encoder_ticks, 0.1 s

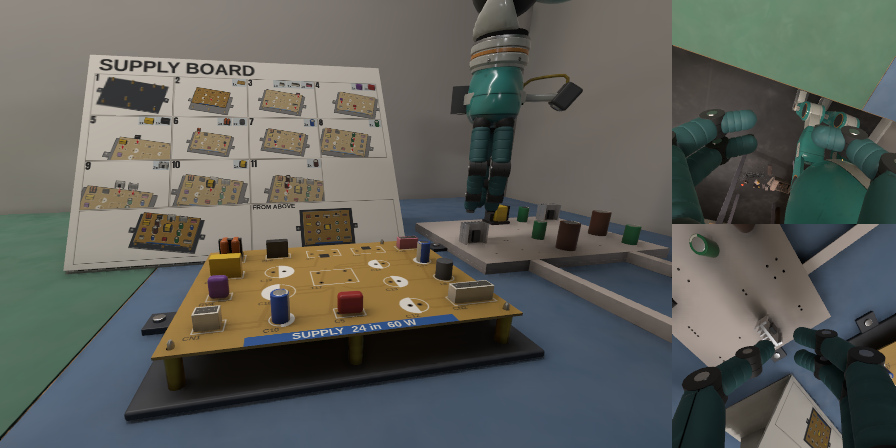R joints 117 79 -88 100 -78 82 77, 527 -274 80, 0 0 -100, -86 52 0, 17, tips 0 -17 146, 12 16 146, -12 17 147. L joints 85 131 -32 141 -49 88 -30, 272 326 202, 0 1 -100, 28 -96 -1, 43, tips 0 31 130, 12 -29 130, -12 -29 131. Torso joints 377. Base. Head -11 15. Camera 186 -18 149, 95 -19 -26, -19 -98 0
3380,2946,1052,3191,1161,2981,2927,17,0,-17,146,12,16,146,-12,17,147,3017,3536,1684,3649,1494,3048,1705,43,0,31,130,12,-29,130,-12,-29,131,377,0,0,2048,1920,2220

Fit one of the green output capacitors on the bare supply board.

3356,2953,1058,3078,1160,2992,2806,17,0,-17,146,12,16,146,-12,17,147,3017,3535,1684,3649,1494,3048,1705,43,0,31,130,12,-29,130,-12,-29,131,377,0,0,2048,1918,2221
